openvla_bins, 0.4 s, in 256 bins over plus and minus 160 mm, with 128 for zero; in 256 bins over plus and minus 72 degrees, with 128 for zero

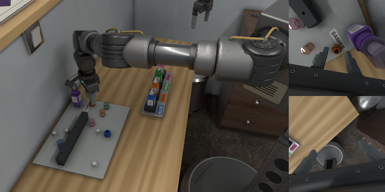R 292 -387 1322, -3 73 68, 68 -49 55, 110. L -234 11 1103, -3 73 68, -53 -59 61, 43. Base. Camera 815, 3 -73 -68

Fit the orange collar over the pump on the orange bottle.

128 128 128 128 128 128 255 128 140 139 128 128 128 101 128 128 128
